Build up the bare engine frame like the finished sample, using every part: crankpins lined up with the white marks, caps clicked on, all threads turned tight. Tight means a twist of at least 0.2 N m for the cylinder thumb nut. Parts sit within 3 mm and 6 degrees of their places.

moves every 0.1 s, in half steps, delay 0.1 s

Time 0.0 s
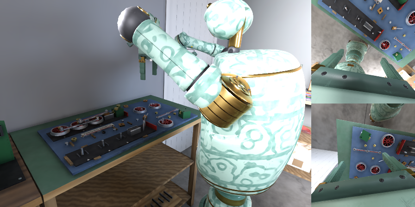C520 R539563545501600500460501408110e608528545 L494545463500600501541500591110e485494391

hold
B501500500
B505500501
R500500500 L500500500 B509500502
R498500500 B514500503
B518500503
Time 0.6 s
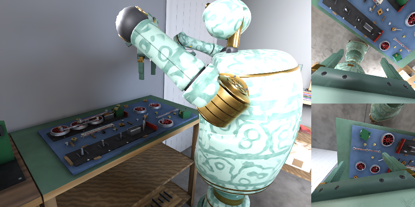C520 R537563546501600500460501408110e606528546 L491545464500600501541500591110e483494392

B521500504
B523500505
B526500505
B527500505
B527500505
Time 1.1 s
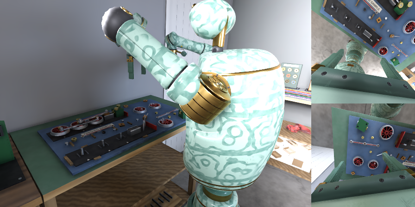C520 R523562550501600500462501408110e594528551 L479545468500600501539500592110e473495395

B527499505
B526499505
B523500505
B520500504
B517500503
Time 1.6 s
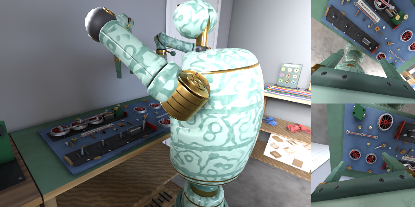C520 R508563555501600500463501407110e579528557 L465545472500600500537500593110e461495398

B513500502
B508500502
hold
hold
hold
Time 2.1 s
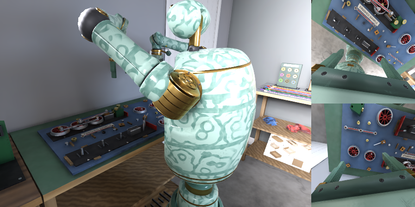C520 R503563556501600500464501407110e572528559 L461545473500600500537500593110e455495400

hold
hold
hold
hold
hold
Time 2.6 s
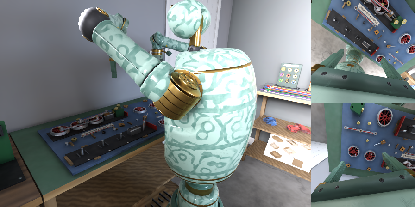C520 R503563556501600500464501407110e572528559 L461545473500600500537500593110e456495400

R500508500e497514503 L500508500e498508500
R498524500e493538504 L498524500e492524502
R498542500e491556506 L498542500e488538503
R498550500500500498500e493562506 L498550500500500498500e484546502
R500552500e495562505 L500552498e484546502
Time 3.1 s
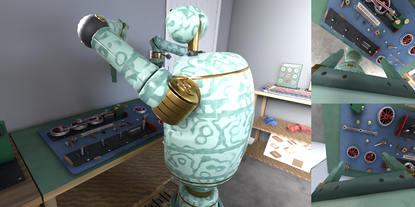C520 R503569556501600500464501407110e571535560 L461552473500600500537500593110e454499400

R502546500e495558505 L500546498e486544501
R502546500e497558505 L502544500e484544502
R502540500e497554503 L502540500e486542503
R502536500e497552503 L502536500e488540501
R502526500500500502500e493550504 L503526497500500502500e490534500
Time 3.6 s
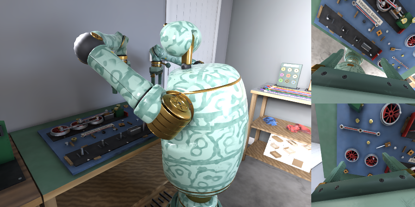C520 R503582556502600500464501407110e570550561 L460564473501600500537499593110e450511401

Re499530502 L503512497
R503502497
L504496499
hold
hold
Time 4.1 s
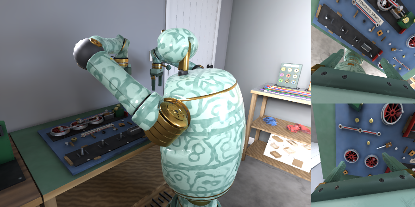C520 R503584556501600500464501407110e569557562 L461566472500600501537500593110e449515401

R495500512500500500460 L497502488500498500500
R490500527500498500460 L493500473500496500500
R480506552500494500460 L488500449500492500500
R469514575500492500469 L481500429500488500500
R458532601500490500500 L473500404500484498500
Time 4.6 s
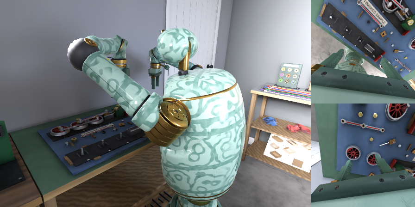C520 R500585564501600500467500406054e568556562 L459567465500600501533499594110e447515395

R453548618502488501500 L468500386500480498500
R449566630502486501500 L468500376498478500500
R449576628502488501500 L467500372498478500500
R454582618502488501500 L465500373498478499500
R459580603503490503500 L465502373498478499500
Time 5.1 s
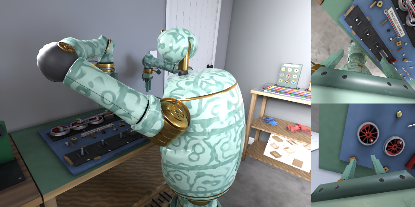C520 R487601596502600499477499403046e552559564 L450567435499600501515499599110e442517365

R471574577505492503500 L467508370498478499500
R481564550 L467518370498478499500
R490546527504498501500 L467534370498478499500
R497528511 L467550370498478500500
R499512502 L467562374498480500500
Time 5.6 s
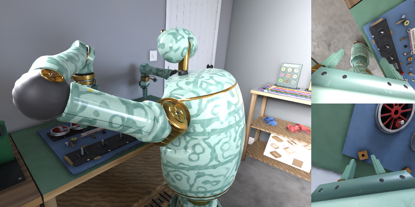C520 R482617611501600500482500402046e535565562 L441572401500600501495499600110e449527332

L468572376498480500500
L471576390498482500500
L475578407498484500500
L484568434498488500500
L490556457498492500500
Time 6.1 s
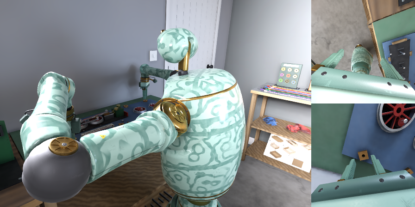C520 R482618611501600500482501402046e535566562 L433592373500600501478499598110e463549309

L495540479
L498524492
L501510498
hold
hold
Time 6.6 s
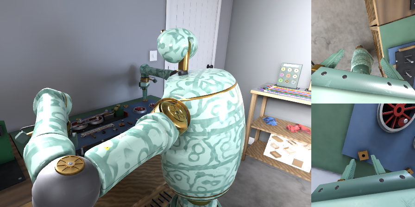C520 R482618611501600501482501402046e535566562 L432599369500600501476499597110e467555306

hold
R501506498
R503512497
R503522497498498500500
R503530497
R501528498
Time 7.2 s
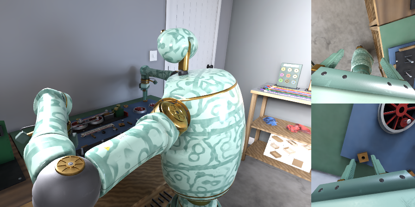C520 R482622610501600500483500402046e536567562 L432599369500600501476499597110e467555306

R501518498
R501508498
hold
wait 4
R502496500
hold
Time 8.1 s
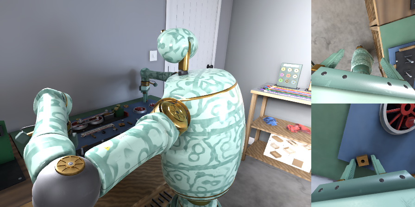C520 R482625610501600500483500401046e536569562 L432599369500600500476499597110e467555306

hold
R500500500
hold
R500500500500500500468
hold
R502498501
hold
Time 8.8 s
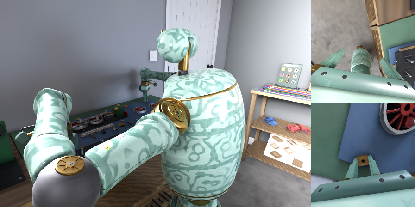C520 R482625610501600500483500401030e536569562 L432599369500600500476499597110e467555306

hold
hold
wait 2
R500484498
R499466494
R495442481500498500500
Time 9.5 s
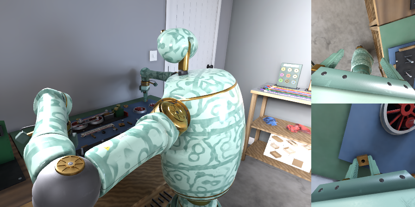C520 R482624610501600500483500401030e537568562 L432599369500600500476499597110e467555306

R491430461500494500500e522470505
R483440430500488500500
R476462403500484500500
R471482379500480498500
R468494366498478499500
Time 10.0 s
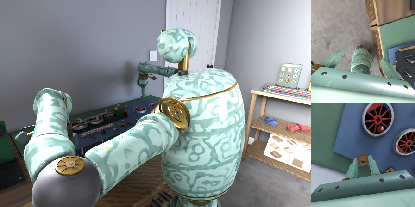C520 R479610597500600501490501400030e543563564 L432599369500600500476499597110e467555306

R466500360498476499500
R468502360498476499500
R465502356498476500500
R465502356498478500500
R465502356498478499500
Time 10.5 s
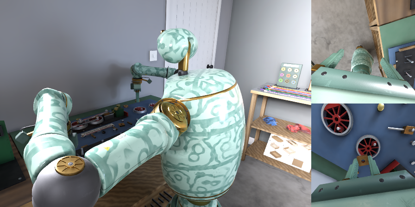C520 R470610561500600501511501401030e541563563 L432599369500600500476500597110e467555306

R466500358498476499500
R466500358498476500500
R466500358498478500500
R464500359498478499500
R464500359498476499500
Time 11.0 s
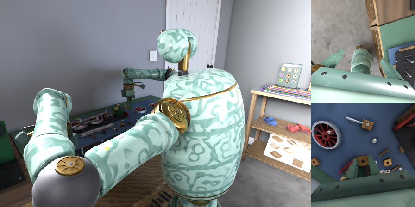C520 R460610524501600501531501405030e523563559 L432599369500600500476500597110e467555306

R466500360498476500500
R466500360498478500500
R466498358498478500500
R466500358498478500500
R466500358498476500500e414504399
